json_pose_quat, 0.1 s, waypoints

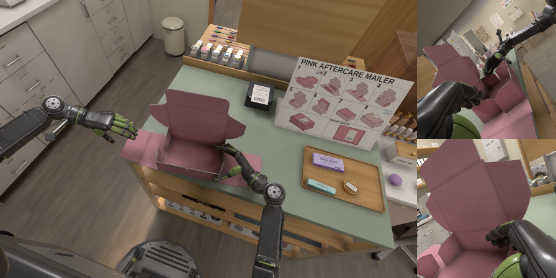R 485 -124 923, -13 91 -39, 94 24 25, 96, tips 16 -14 122, 21 100 125, 6 99 125, -5 99 120, -27 101 104. L 445 234 942, 11 -49 -86, -17 85 -50, 96, tips 15 9 124, 21 -104 125, 4 -103 126, -13 -104 122, -27 -100 105. Base. Camera 146 -167 1580, 54 13 -83, 32 -95 5
{"right": {"position": [0.485, -0.124, 0.923], "rotation": [0.361, -0.455, -0.699, -0.416], "gripper": 0.096, "thumb": [0.016, -0.014, 0.122], "index": [0.021, 0.100, 0.125], "middle": [0.006, 0.099, 0.125], "ring": [-0.005, 0.099, 0.120], "little": [-0.027, 0.101, 0.104]}, "left": {"position": [0.445, 0.234, 0.942], "rotation": [0.030, -0.098, 0.960, -0.259], "gripper": 0.096, "thumb": [0.015, 0.009, 0.124], "index": [0.021, -0.104, 0.125], "middle": [0.004, -0.103, 0.126], "ring": [-0.013, -0.104, 0.122], "little": [-0.027, -0.100, 0.105]}, "base": [0.000, 0.000, 0.000]}

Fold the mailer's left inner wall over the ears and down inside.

{"right": {"position": [0.483, -0.123, 0.911], "rotation": [0.382, -0.470, -0.684, -0.406], "thumb": [0.015, -0.014, 0.122], "middle": [0.004, 0.099, 0.125], "ring": [-0.013, 0.095, 0.121], "little": [-0.028, 0.096, 0.107]}, "left": {"position": [0.432, 0.273, 0.906], "rotation": [0.054, -0.134, 0.921, -0.362], "thumb": [0.015, 0.012, 0.123], "index": [0.021, -0.106, 0.124], "middle": [0.004, -0.106, 0.126], "ring": [-0.013, -0.106, 0.122], "little": [-0.028, -0.104, 0.103]}, "base": [0.000, 0.000, -0.001]}
